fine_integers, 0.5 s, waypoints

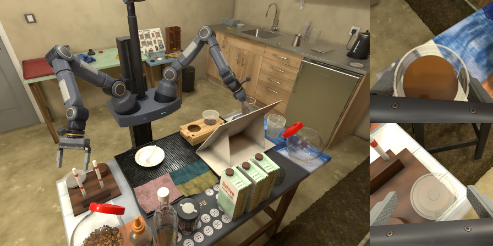R 482 -540 105, 50 -40 -77, -63 -78 0, 108. L 510 506 97, 43 51 -74, 76 -65 0, 87. Base. Camera 1276 -491 782, -68 45 -58, 55 84 0
48229,-54035,10482,26023,-9240,9397,10801,50996,50582,9676,-24367,-11204,-9338,8726,0,0,0

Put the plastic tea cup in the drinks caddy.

48396,-54145,10082,26006,-9198,9443,10801,50977,50575,10014,-24443,-11119,-9367,8560,-85,72,0
